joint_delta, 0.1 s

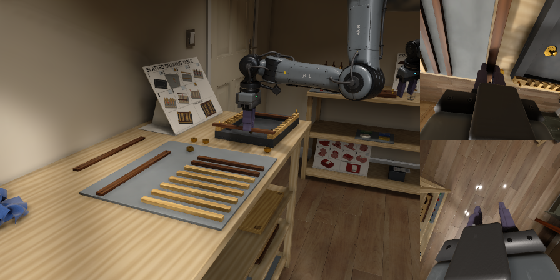R joints -14 8 10 114 -5 -83 3, 408 -378 144, 29 -20 -94, -11 -98 18, 40. L joints -15 -2 26 111 29 -98 -9, 281 431 101, -1 1 -100, 71 -70 -1, 16. Torso joints 668. Base. Camera -825 956 469, 89 -31 -32, -33 -94 0

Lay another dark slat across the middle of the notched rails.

L527525426475506495566495
